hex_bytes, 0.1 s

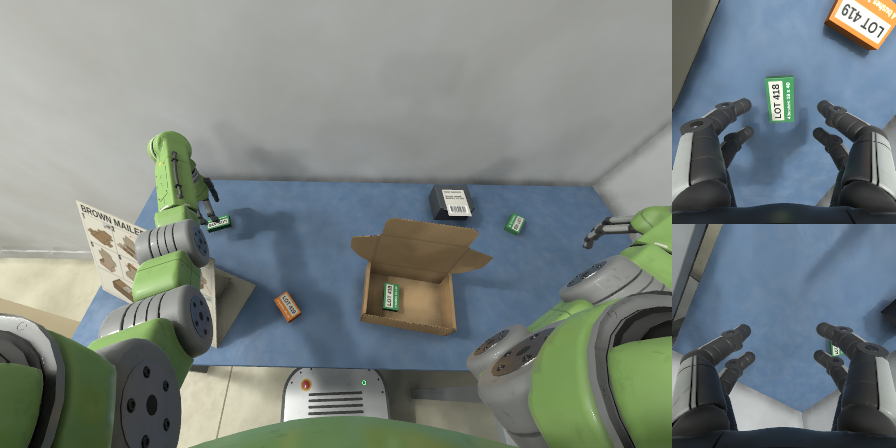R 645 524 269, 0 100 1, -63 0 78, 73, tips 18 -45 147, 18 44 146, -18 45 147, -18 -45 146. L -414 682 510, 0 100 0, -27 0 96, 73, tips 18 45 147, 18 -45 147, -18 -45 147, -18 45 147. Base. Head -2 56. Camera 765, 0 83 56, 100 -1 0

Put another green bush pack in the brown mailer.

7F47F18098008008006B68008008008008008008008008008008008007F37F57F58008008006B08008008008008008008008008008008008007FD7F67FF800800
